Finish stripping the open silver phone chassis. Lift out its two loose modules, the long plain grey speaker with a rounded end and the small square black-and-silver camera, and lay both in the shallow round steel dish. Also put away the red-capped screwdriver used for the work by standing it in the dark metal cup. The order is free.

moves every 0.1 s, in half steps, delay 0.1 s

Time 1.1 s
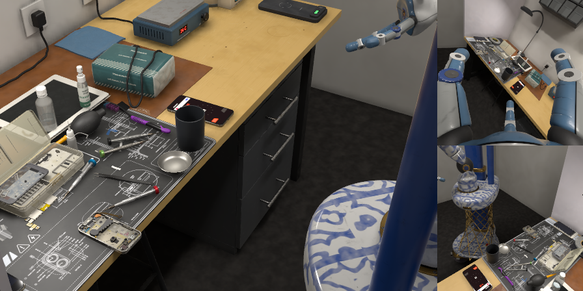C538 R564626501403518485486505599142t500418647i571541647m429541647e618562448

hold
R491504495501502498500t500506500i495497500m505497500
R474510488502502494500t500512500i490494500m510494500
R457516478503504490500t500511500i490494500m510494500
R444522472506506487500t500509499i491495499m509495499
R430526463507506483500t500506500i491495500m509495500
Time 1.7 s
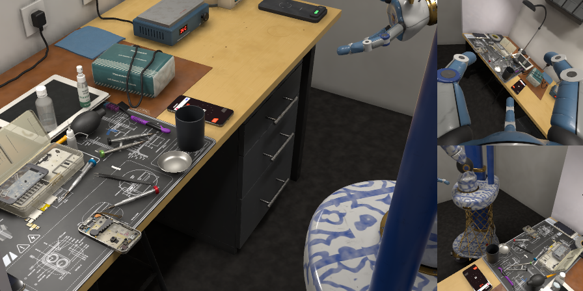C538 R558629498403523488489504599123t500430647i560535647m440535647e615560446

R417530457509508480500t500505500i490495500m510495500
R410534453509510480500t500506500i490494500m510494500
R408536452509510480500t500507500i490494500m510494500
R408536452509510478500t500508500i490494500m510494500
R406536452509510478500t500508500i490494500m510494500
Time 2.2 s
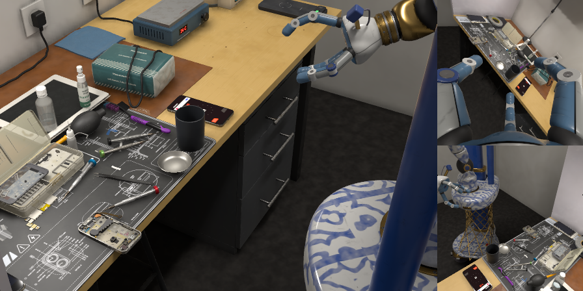C538 R534638487408540498497497600093t500441647i545526647m455526647e600551437

R406536452509510478500t500508500i490494500m510494500
R408538452509510480500t500508500i490494500m510494500
R408538452507510479500t500508500i489494500m511494500
R406538454505510477500t500511500i489494500m511494500
R408540454506510475500t500512500i489494500m511494500
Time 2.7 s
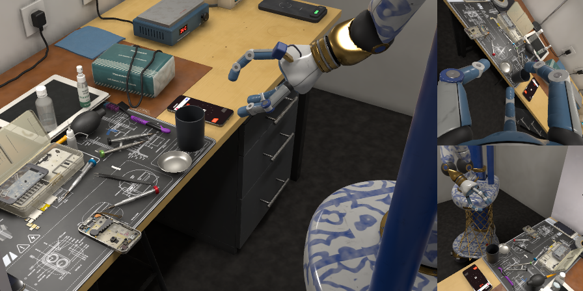C538 R509649474419558509504489599061t500454647i530517647m470517647e585547428

R408542452506510475500t500512500i490494500m510494500
R418540455503508478500t500512500i495497500m505497500
R428536461498506479500t500513500i496498500m504498500
R434532464498504479500t500504500i497499499m503498499
R436532465498504479500t500503498i493496497m507496497
